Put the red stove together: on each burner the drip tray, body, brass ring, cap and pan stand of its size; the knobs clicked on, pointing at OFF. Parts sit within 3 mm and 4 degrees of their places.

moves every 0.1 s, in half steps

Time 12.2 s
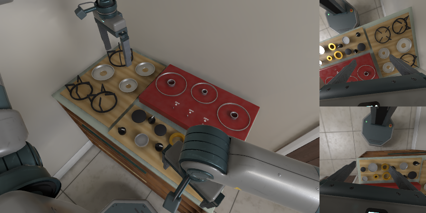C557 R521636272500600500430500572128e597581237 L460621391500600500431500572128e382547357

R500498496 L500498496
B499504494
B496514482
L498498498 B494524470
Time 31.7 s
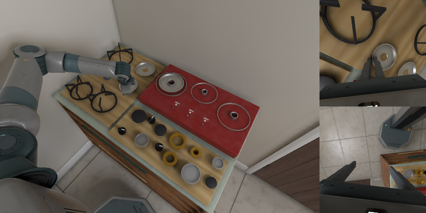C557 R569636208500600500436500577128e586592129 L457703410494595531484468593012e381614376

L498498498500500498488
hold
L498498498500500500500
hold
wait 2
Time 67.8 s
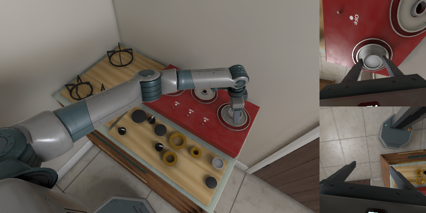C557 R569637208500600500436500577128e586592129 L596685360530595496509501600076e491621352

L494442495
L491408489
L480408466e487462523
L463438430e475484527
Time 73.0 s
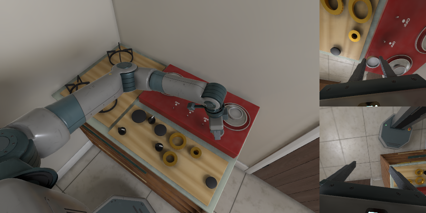C557 R569637208500600500436500577128e586592129 L567679336530595497509501600051e469626367

L492492634
L494490634
L492490634
L494492632
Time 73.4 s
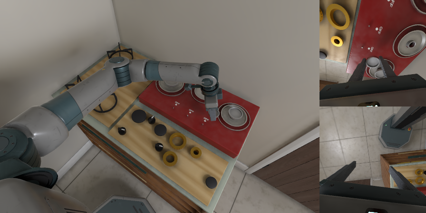C557 R569636208500600500436500577128e586592128 L566677359530595497509501600051e462623371

L494492632
L494492632
L492492634e504476504
L492490628e510474501
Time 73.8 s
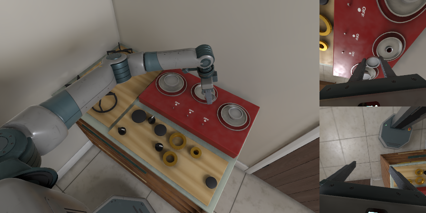C557 R569636208500600500436500577128e586592128 L566677379530595496509501600051e460620372

L493492620
L494500590
L495506562
L497508530
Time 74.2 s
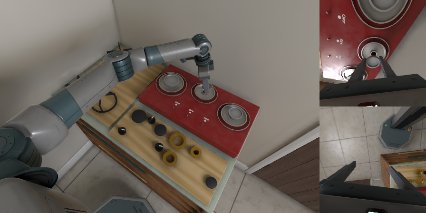C557 R569637208500600500436500577128e586592128 L565677397531595497509500600051e463617372

L497508514
hold
hold
hold
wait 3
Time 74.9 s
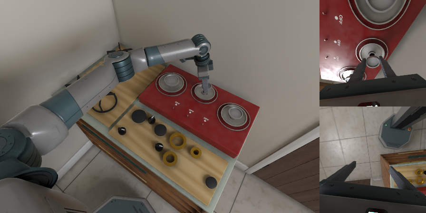C557 R569636208500600500436500577128e586592128 L565678398531595497509500600051e463617372

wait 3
L496512500
L496524500500500502500
L496534498
L496532500
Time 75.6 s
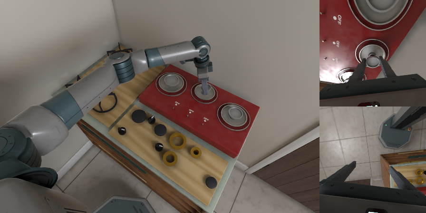C557 R569636208500600500436500577128e586592128 L565681398530595497509500600051e464619371

L496526500
L496518500
L498508500
hold
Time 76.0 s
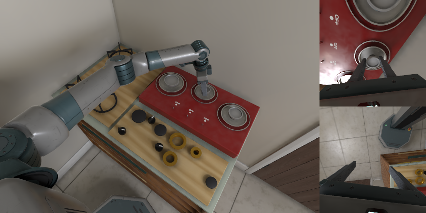C557 R569636208500600500436500577128e586592128 L565685398530595497509500600051e464621371

hold
hold
L498500500500500500510
hold
